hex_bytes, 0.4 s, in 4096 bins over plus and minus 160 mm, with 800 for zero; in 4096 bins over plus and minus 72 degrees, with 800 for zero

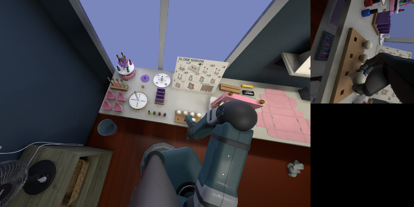R 313 846 208, 66 72 22, -49 19 85, 28, tips 15 24 125, 24 67 126, 6 68 125. Base. Head 80 67. Camera 913, 0 92 39, 100 0 0

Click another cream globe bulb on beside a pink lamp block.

6127377D3846978A55DC67F48107F680080080080280C7FE800800800800800
